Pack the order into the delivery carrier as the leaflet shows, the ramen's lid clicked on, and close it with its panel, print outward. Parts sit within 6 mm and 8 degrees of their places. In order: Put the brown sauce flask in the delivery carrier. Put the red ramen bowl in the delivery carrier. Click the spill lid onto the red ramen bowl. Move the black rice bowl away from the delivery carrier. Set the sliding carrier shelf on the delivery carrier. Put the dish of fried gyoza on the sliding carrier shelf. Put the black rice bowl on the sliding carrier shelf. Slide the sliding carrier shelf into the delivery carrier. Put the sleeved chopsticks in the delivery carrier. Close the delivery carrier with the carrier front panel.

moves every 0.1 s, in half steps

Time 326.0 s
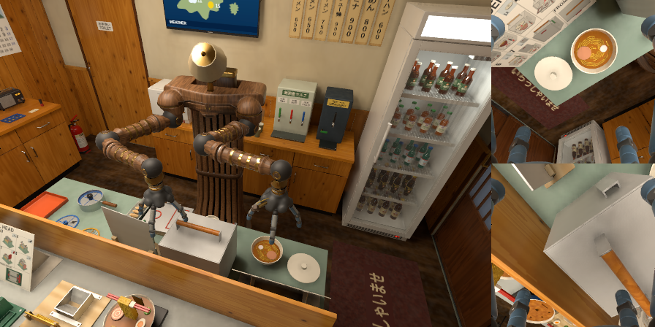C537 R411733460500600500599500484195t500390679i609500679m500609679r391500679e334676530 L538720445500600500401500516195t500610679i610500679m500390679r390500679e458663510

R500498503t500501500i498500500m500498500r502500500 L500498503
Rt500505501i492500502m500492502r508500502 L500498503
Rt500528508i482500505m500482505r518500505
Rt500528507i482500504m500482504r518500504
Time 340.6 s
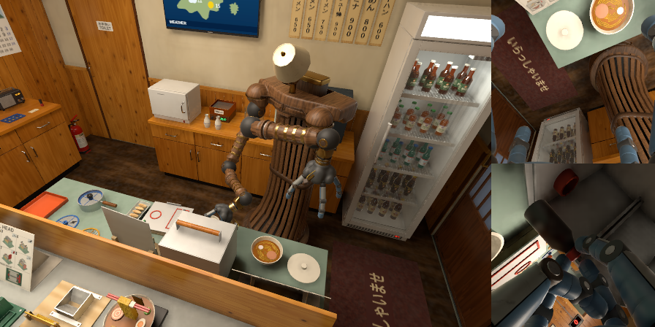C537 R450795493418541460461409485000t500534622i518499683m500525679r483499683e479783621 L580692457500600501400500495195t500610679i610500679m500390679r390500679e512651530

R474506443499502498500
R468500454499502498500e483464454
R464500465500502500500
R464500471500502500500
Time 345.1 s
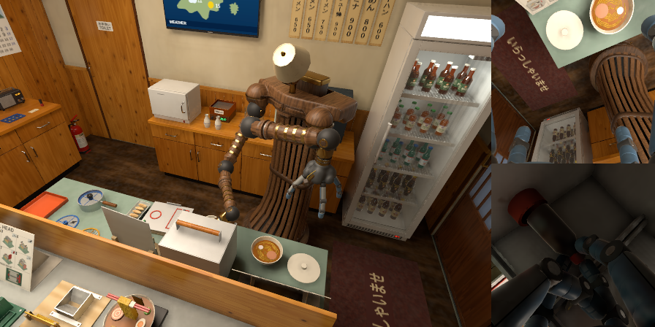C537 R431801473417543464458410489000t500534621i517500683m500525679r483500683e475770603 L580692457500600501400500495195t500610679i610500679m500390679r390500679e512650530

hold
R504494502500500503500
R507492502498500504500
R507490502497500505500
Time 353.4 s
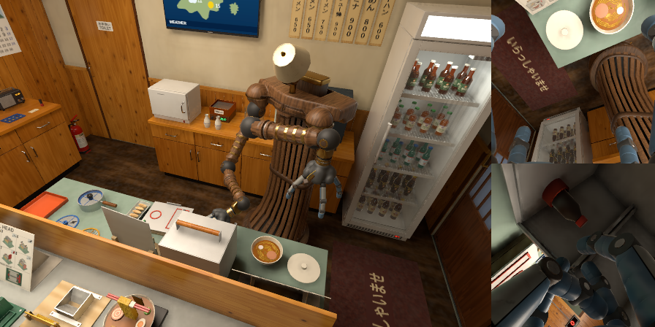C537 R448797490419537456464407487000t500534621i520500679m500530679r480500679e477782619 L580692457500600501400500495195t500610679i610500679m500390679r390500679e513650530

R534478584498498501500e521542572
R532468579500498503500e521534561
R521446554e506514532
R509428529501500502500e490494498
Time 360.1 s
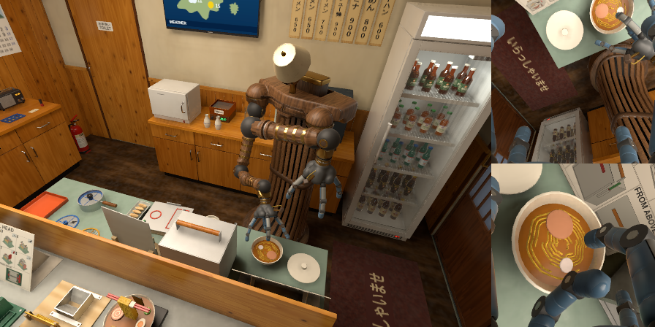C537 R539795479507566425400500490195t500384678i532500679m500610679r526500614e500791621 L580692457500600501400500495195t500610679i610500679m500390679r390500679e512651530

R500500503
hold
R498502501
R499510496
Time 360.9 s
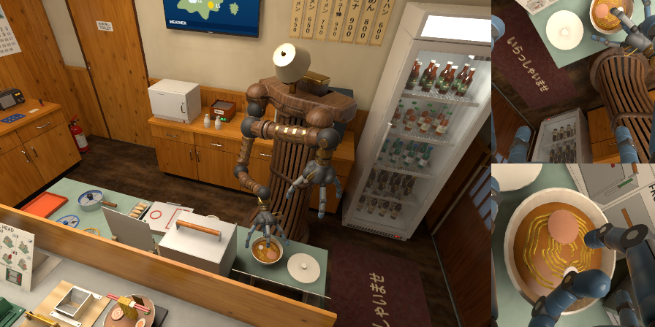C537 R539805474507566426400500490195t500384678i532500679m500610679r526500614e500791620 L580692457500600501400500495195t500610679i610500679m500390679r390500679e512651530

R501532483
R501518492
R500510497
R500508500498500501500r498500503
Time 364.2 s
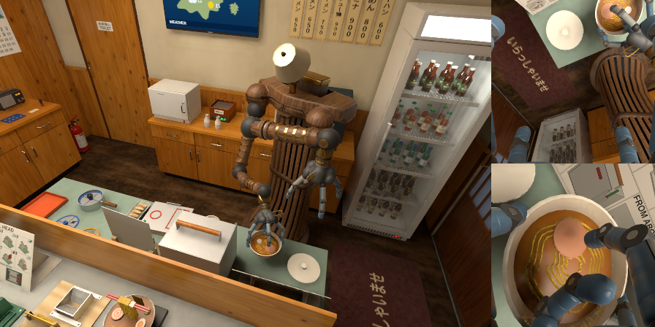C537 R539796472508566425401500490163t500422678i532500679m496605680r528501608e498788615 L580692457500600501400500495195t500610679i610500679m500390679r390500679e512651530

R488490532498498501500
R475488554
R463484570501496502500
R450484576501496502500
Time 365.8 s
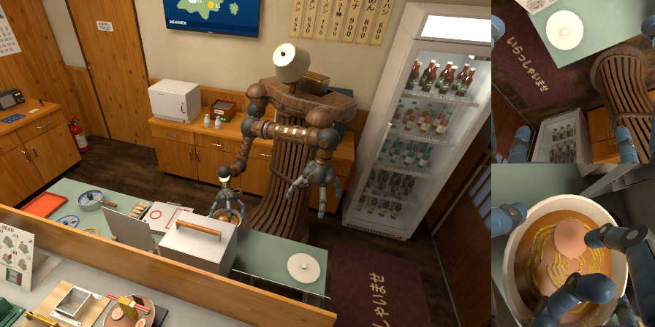C537 R482792508513567427402499481163t500422678i532500679m496605679r528501608e497798646 L580692457500600501400500495195t500610679i610500679m500390679r390500679e513650530

R457502460
R475516445
R482530444
R485532444
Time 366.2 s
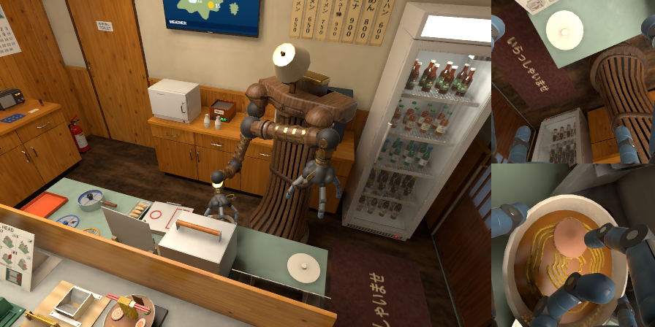C537 R475797497513568428402499481163t500422678i532500679m496605679r528501608e488794639 L579692457500600501400500495195t500610679i610500679m500390679r390500679e512650530

R483524441e460476466
R482512436
R480504435
R482500434t500505502r497499508
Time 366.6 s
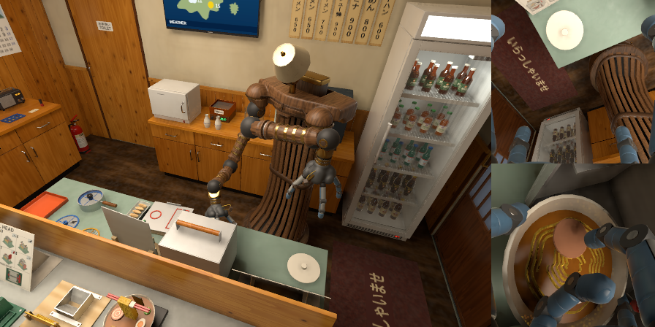C537 R471802482513568428402499481163t500422678i532500679m496605679r528501608e480788630 L580692457500600501400500495195t500610679i610500679m500390679r390500679e512650530

R483498432t500507503r496498512
R486498432497498503500t500512503r495497513
R487500434497496503500t500524501r496498510
R487502440t500532498r498500503
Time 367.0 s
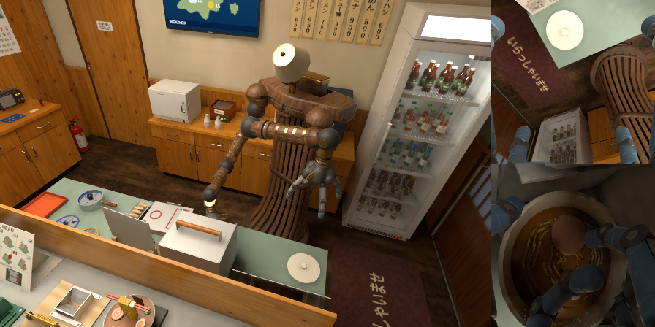C537 R467804467514568428402499480164t500415680i532500679m496599681r523498621e474780618 L580692457500600501400500495195t500610679i610500679m500390679r390500679e512650530

R490500443498498501500t500533498r501502495
R491498450498496501500
R494494457
R496494469498498501500t500505498r502500495e489468467
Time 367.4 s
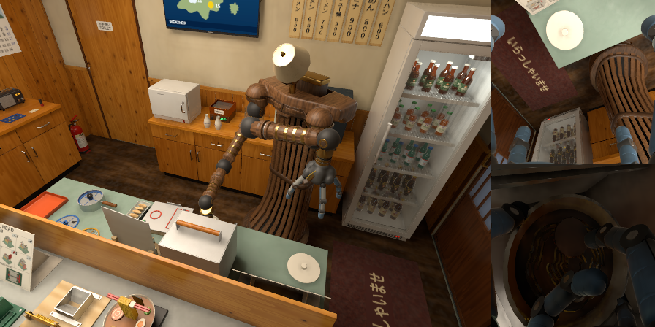C537 R465805455516568428403499477164t500421680i532500679m496605679r524500616e471771608 L580692457500600501400500495195t500610679i610500679m500390679r390500679e512650530

R498492480t500508497r503500493e490476477
Rt500512496r504500492
R501492502t500522497
Rt500532497r501500499
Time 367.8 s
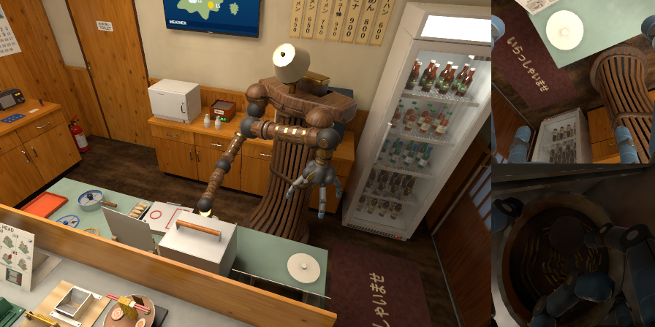C537 R465805452516568428403499476163t500416677i532500679m496599681r528500608e470769605 L580692457500600501400500495195t500610679i610500679m500390679r390500679e513650530

Rt500529498r498500505
hold
hold
R501492504
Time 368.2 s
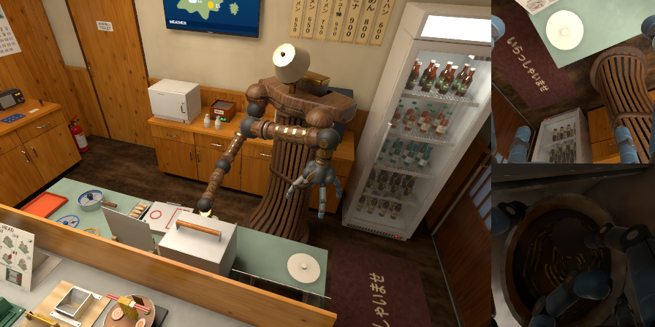C537 R464805451516568428403498477163t500420677i532500679m496603680r527500612e470769605 L580692457500600501400500495195t500610679i610500679m500390679r390500679e513650530

R501490504
hold
hold
hold
R499496508497500500500
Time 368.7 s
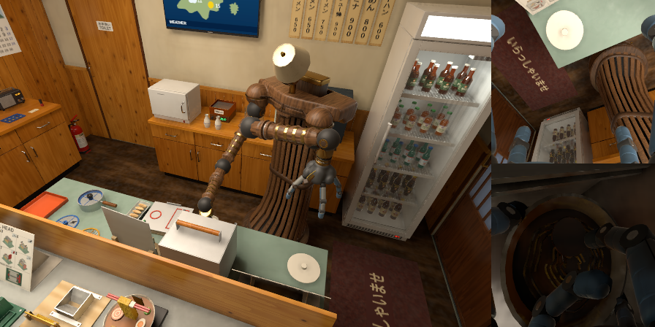C537 R465805451516568428403498477163t500420677i532500679m496603680r527500612e470769605 L580692457500600501400500495195t500610679i610500679m500390679r390500679e513650530

R499498508
R499502508499498498500
R501502504
R501502504500500500500
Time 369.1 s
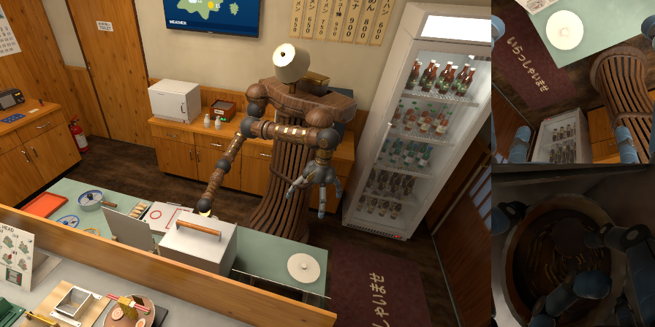C537 R464807452518567428403499476163t500420677i532500679m496603680r527500612e470770606 L580692457500600501400500495195t500610679i610500679m500390679r390500679e513650530

R501502504
Rt500506502r499500501
Rt500511504r498500503
Rt500513505r497500504
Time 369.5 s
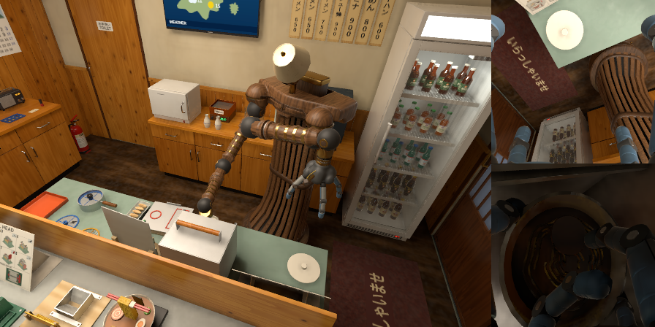C537 R464807452517567428403499476164t500416679i532500679m498600681r527500612e470769606 L580692457500600501400500495195t500610679i610500679m500390679r390500679e513650530

Rt500519503r496500505
Rt500504503m500504500r495501506
Rt500492501r496501507
Rt500483498m502502501
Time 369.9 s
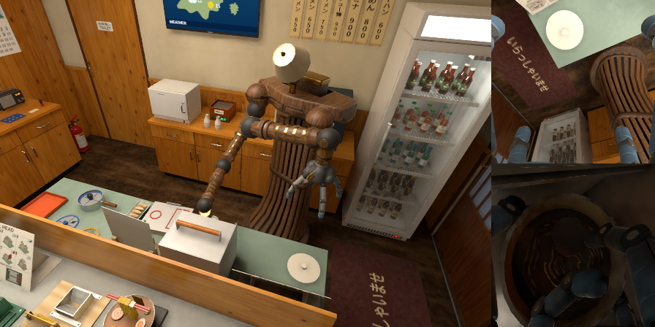C537 R464806452517568428403499476174t500411682i532500679m497605681r524501616e470769605 L580692457500600501400500495195t500610679i610500679m500390679r390500679e513651530

Rt500473492m504501501r499500504
Rt500491496r501499500
R505508503t500498497m501506498r503499496
Rt500503498m499505498r504498493
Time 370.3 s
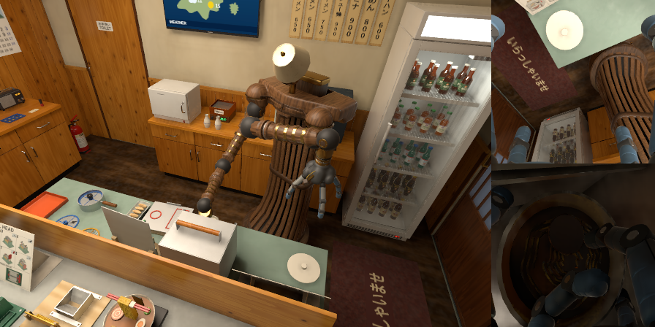C537 R464807452517568428403499476187t500401678i532500679m500609680r527500613e470769605 L580692457500600501400500495195t500610679i610500679m500390679r390500679e512651530

Rt500503499m498503498r503499493
Rt500503501
R501504504t500503502m499500500r498501502
Rr495501507
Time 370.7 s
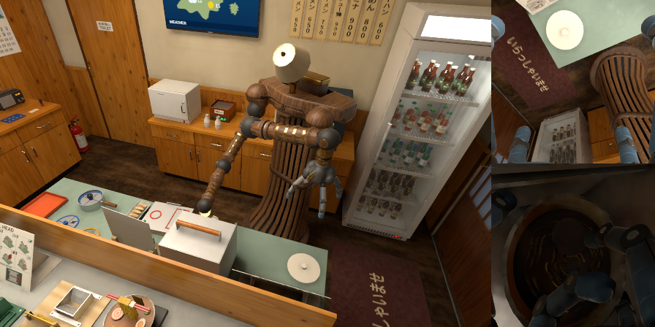C537 R465807452517568428403499476185t500405678i532500679m498610679r528500608e470769605 L580692457500600501400500495195t500610679i610500679m500390679r390500679e513651530

Rr495502508
Rr495502508
Rr495502509
Rr496500508
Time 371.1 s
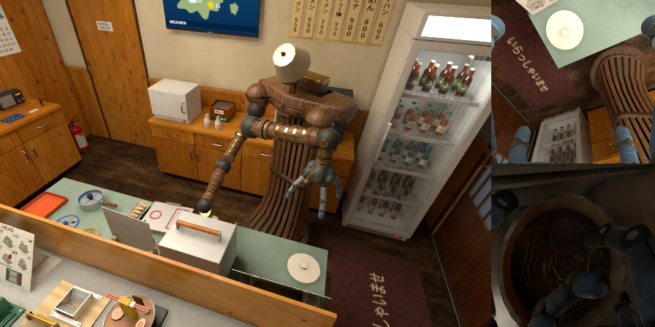C537 R465807452517568428403499476185t500406679i532500679m498610679r524502616e470769605 L580692457500600501400500495195t500610679i610500679m500390679r390500679e513651530

Rr498499506
Rr501497501
Rr503496496
R501500510r505497490
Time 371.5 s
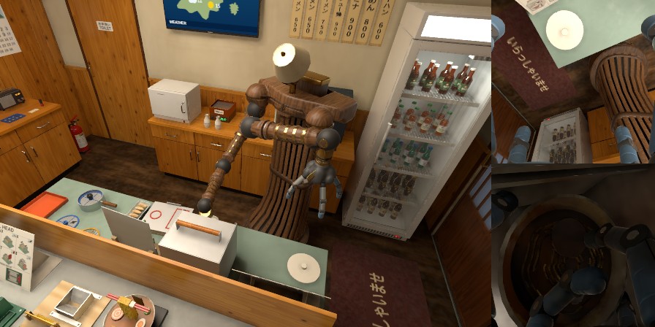C537 R465807452517568428403499476185t500406679i532500679m498610679r526498615e470769605 L580692457500600501400500495195t500610679i610500679m500390679r390500679e513651530

R500494518r504499489
R499490541497502500500r502502491
R501490568497504500500r499504497
R503492588499504498500r496505505
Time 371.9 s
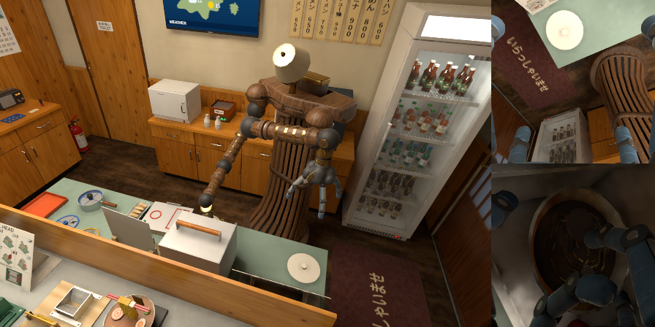C537 R464805462515567427402499478185t500406679i532500679m498610679r528501606e471775613 L580692457500600501400500495195t500610679i610500679m500390679r390500679e513650530

R505496597499506498500r497502508
R505498597500506500500t500502500m501501499r498499506e526550575
R506498595502506499500t500503500m501502498
R506498595502504499500t500503500m502502498
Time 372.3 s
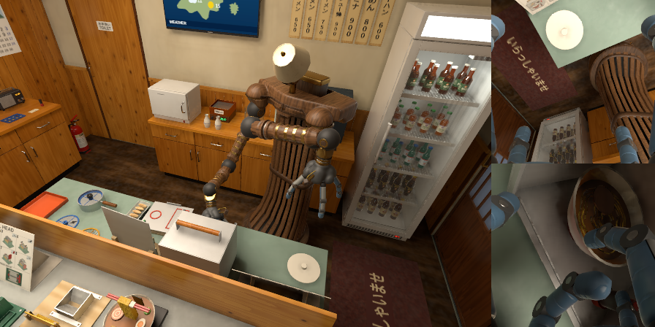C537 R465804483512566426402499483183t500408679i532500679m499611678r526501612e478787630 L580692457500600501400500495195t500610679i610500679m500390679r390500679e513650530

R506498595502502499500t500502500m501502499r500499501
R509490593502498499500
R513478587502492499500t500501500
R512478572503488500500
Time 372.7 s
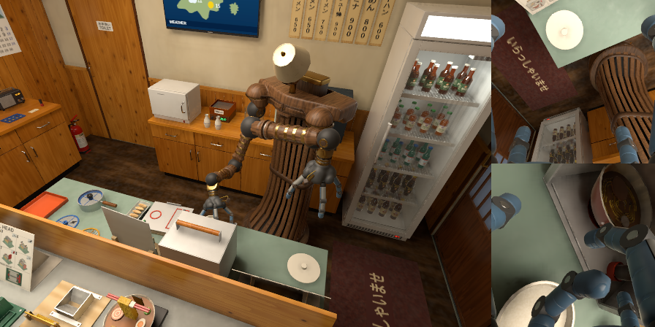C537 R467801502514566426402499480183t500410679i532500679m500613678r526500613e489795643 L580692457500600501400500495195t500610679i610500679m500390679r390500679e513651530

R509484550503490500500
R507490529502494499500
hold
hold
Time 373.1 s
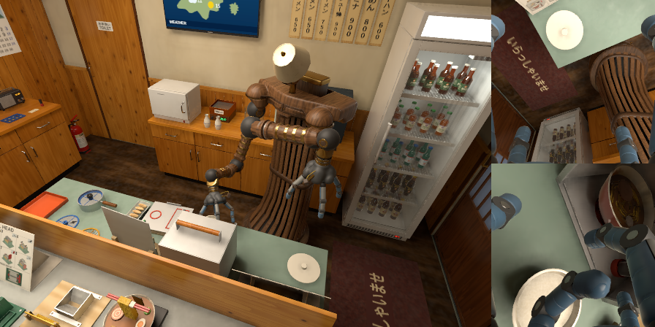C537 R468799507517567427403499476183t500410679i532500679m500613678r526500613e492797646 L580692457500600501400500495195t500610679i610500679m500390679r390500679e513651530

hold
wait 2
R500500503
hold
hold
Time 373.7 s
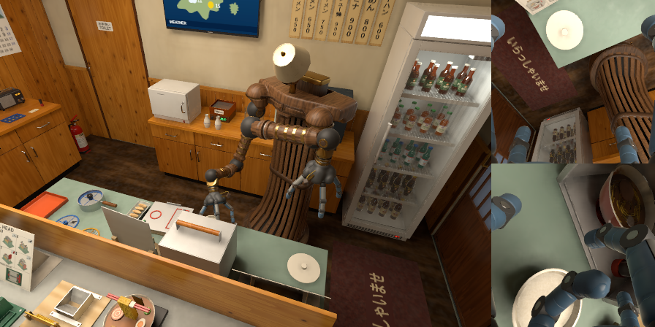C537 R468799507517567428403499476183t500410679i532500679m500613678r526500613e492797646 L580692457500600501400500495195t500610679i610500679m500390679r390500679e513651530

Ri504500500m500498500r500500505
Ri509500500m500492502r496500513
Ri509500500m500482505r495500513
Rm500482505r494500514
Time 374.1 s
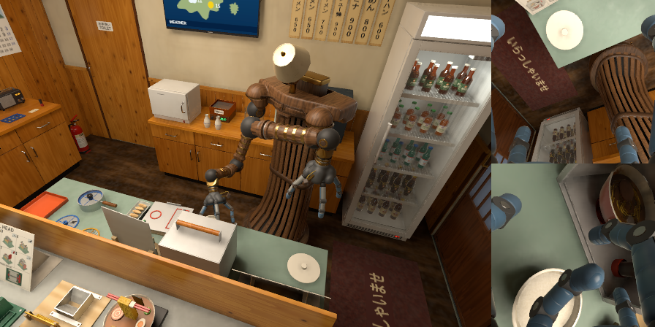C537 R468799507517567428403499476171t500410679i540500679m500600681r522500625e492797646 L580692457500600501400500495195t500610679i610500679m500390679r390500679e513651530

Rm500482504r493500513
Rm500482503r492500513
Rm500482502r491500513
Rm500482501r491500512
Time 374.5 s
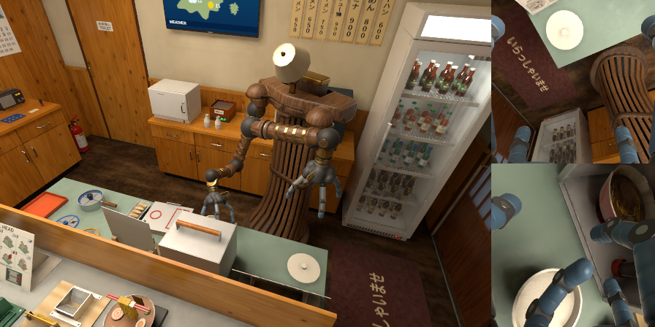C537 R468799507517567428403499476148t500410679i542500679m500578685r512500642e492797646 L580692457500600501400500495195t500610679i610500679m500390679r390500679e513651530

Rm500482500r490500512
Rm500482499r489500512
Rm500482498r489500511
Rm500482497r488500511
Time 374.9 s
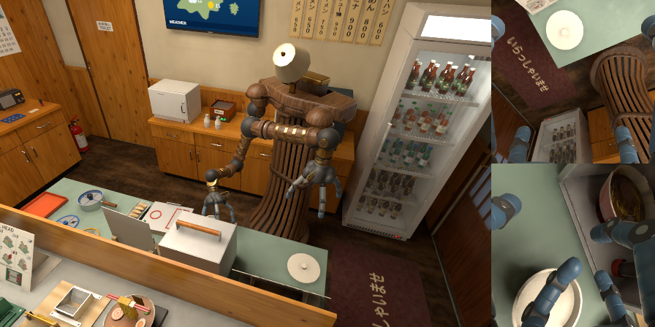C537 R468799507517567428403499476126t500410679i542500679m500555683r499500657e492797646 L580692457500600501400500495195t500610679i610500679m500390679r390500679e513651530

Rm500483496r487500510
Rm500485497r487500510
Rm500487498r486500509
Rm500490498r485500508
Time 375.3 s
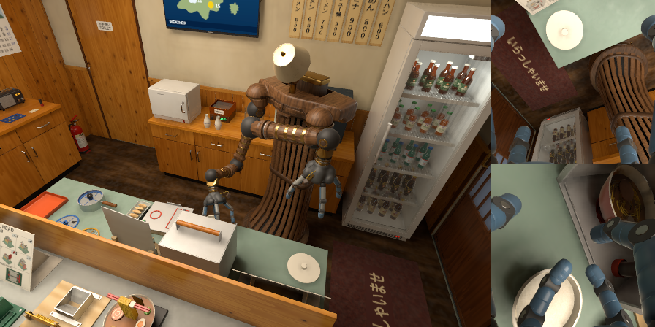C537 R468799507517567428403499476107t500410679i542500679m500537680r483500669e492797646 L580692457500600501400500495195t500610679i610500679m500390679r390500679e513651530

Rr485500508
Rr484500507
Rt500514500r498500503
Rt500529501r487500504
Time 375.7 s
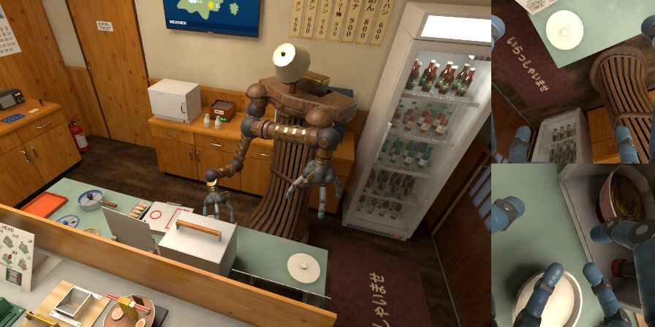C537 R468799507517567428403499476094t500419679i542500679m500533679r469500677e492797646 L580692457500600501400500495195t500610679i610500679m500390679r390500679e513651530

Rt500509505
Rt500513504
Rt500523499
Rt500535492
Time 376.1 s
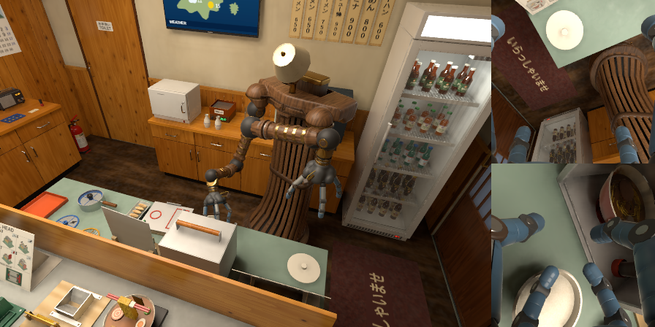C537 R468799507517567428403499476066t500447682i542500679m500533679r458500679e492797646 L580692457500600501400500495195t500610679i610500679m500390679r390500679e513651530

Rt500531491
Rt500525492
Rt500520493
Rt500519493
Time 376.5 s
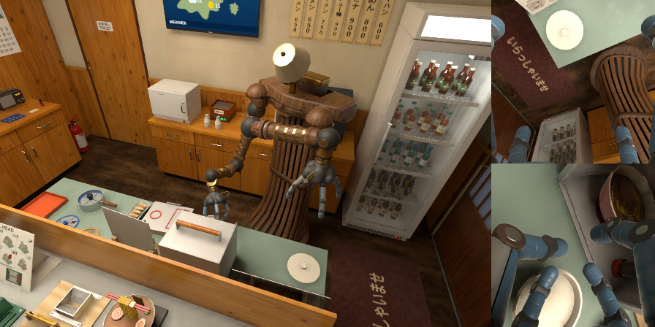C537 R468799507517567428403499476033t500481671i542500679m500533679r458500679e492797646 L580692457500600501400500495195t500610679i610500679m500390679r390500679e513651530

Rt500518492
Rt500518491
Rt500517490
R504498502t500516489
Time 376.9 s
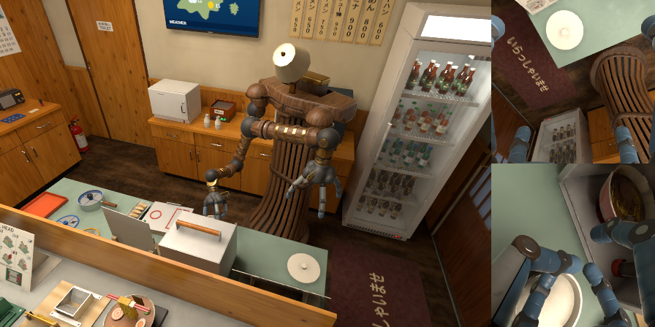C537 R468799507517567428403499476009t500504659i542500679m500533679r458500679e492797646 L580692457500600501400500495195t500610679i610500679m500390679r390500679e513651530

R517494495498496504500t500516488
R533488487498492510500t500516480
R557480474495488518500t500517479
R583476464491482524500t500516479
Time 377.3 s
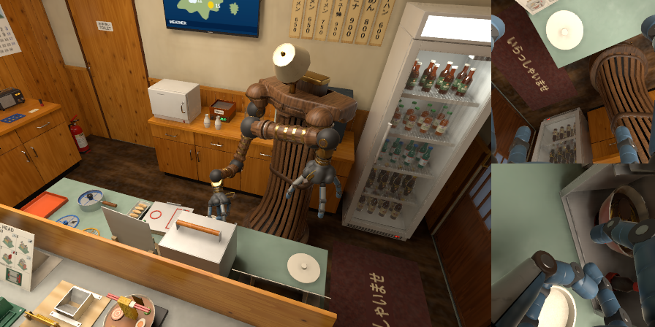C537 R478797503516566427406489469000t500526635i542500679m500533679r458500679e492797644 L580692457500600501400500495195t500610679i610500679m500390679r390500679e513651530

R599480461491480526500t500510483e500496482
R602484461491478526500
R602490461490478528500t500501494
R603496463490478528500
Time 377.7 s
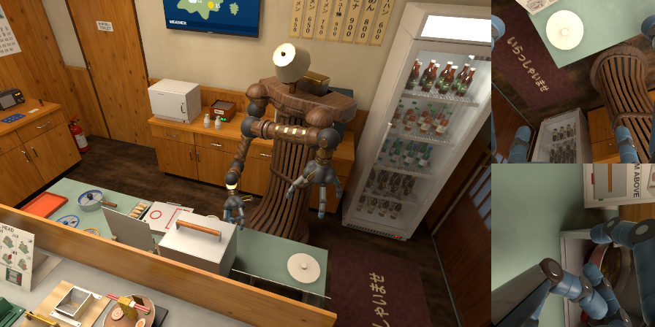C537 R500794494515565425416468455000t500534621i542500679m500533679r458500679e493796640 L580692457500600501400500495195t500610679i610500679m500390679r390500679e513651530

R604502467491478529500
R604504467491480529500
R606510469490480528500t500501501e502492472
R604514470490478528500e498490470
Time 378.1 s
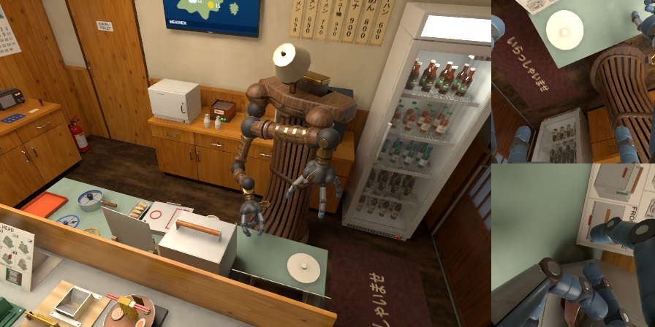C537 R523796486513563423434448446000t500534621i542500679m500533679r458500679e494795634 L580692457500600501400500495195t500610679i610500679m500390679r390500679e512651530

R603514471491480529500e500488463
R604516473492480528500
R604518473492480528500
R603520471491480529500
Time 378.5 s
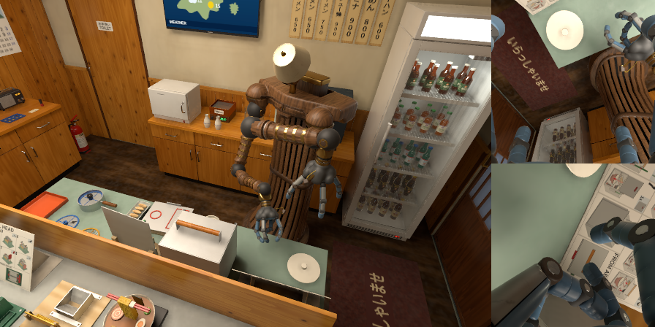C537 R546800479511562422456433441000t500535621i542500679m500533679r458500679e495791624 L580692457500600501400500495195t500610679i610500679m500390679r390500679e512651530

R603522471491480529500
R603520471492480528500e508470437
R604520473492480528500e512466431
R601518473492480528500t500500501e520464429
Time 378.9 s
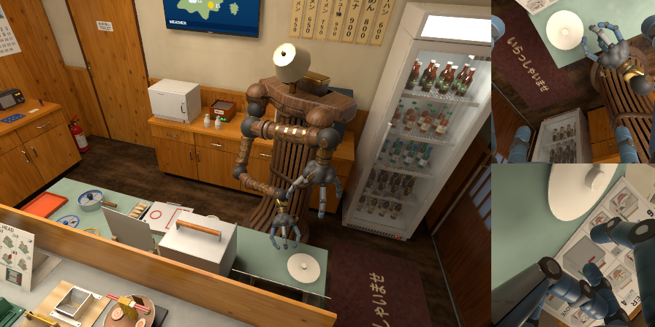C537 R568805472510559420481422440000t500535621i542500679m500533679r458500679e498785611 L580692457500600501400500495195t500610679i610500679m500390679r390500679e512651530

R603516471494480529500e529462427
R597512471494482529500e537458427
R577506478496486522500e533464444
R551502485496490514500e524474463
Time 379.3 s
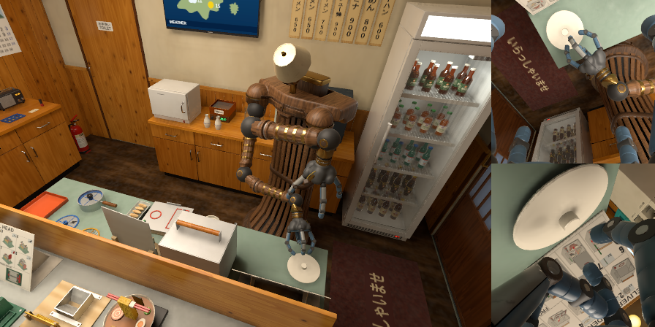C537 R587807466508558419503418442000t500535622i542500679m500533679r458500679e506777596 L580692457500600501400500495195t500610679i610500679m500390679r390500679e512651530

R523500493498494507500
hold
hold
hold
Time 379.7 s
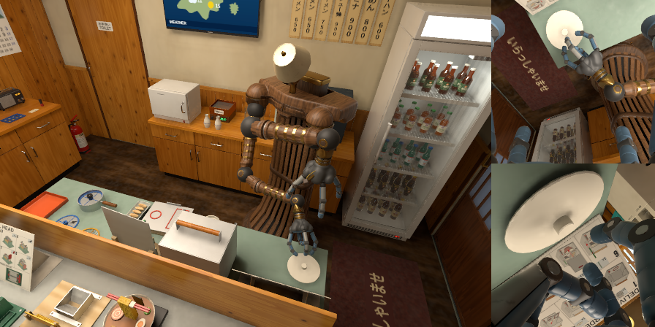C537 R589807465508558419506418443000t500535622i542500679m500533679r458500679e508775594 L580692457500600501400500495195t500610679i610500679m500390679r390500679e512651530

R500508494
R501522483
R502536475
R502544469499500498500
